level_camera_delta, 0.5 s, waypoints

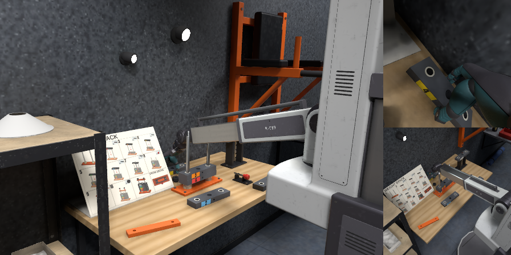R -97 570 1570, 11 99 13, -80 2 60, 67, tips 15 5 122, 24 84 123, 6 91 123, -8 32 78, -18 32 70. Base. Camera 586, 0 21 98, 100 -2 0

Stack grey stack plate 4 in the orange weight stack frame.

R498500501500500500488t500500500i500490500m500490499r500500499l500500500 B500500500
